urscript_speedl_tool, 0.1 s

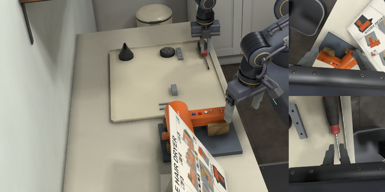R 159 989 1679, 0 100 5, 100 0 0, 13. L 199 833 1062, -11 98 18, -85 0 -53, 90. Base. Camera 1810, -5 58 81, 100 9 0

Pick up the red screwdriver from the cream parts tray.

speedl(in_tool([0.043, 0.001, 0.011, 0.00, 0.02, -0.15]), a=5) # right
rq_move(226) # right
speedl(in_tool([0.000, 0.000, 0.000, 0.00, 0.00, 0.00]), a=5) # left
rq_move(47) # left
set_base([0.000, 0.000, 0.00])
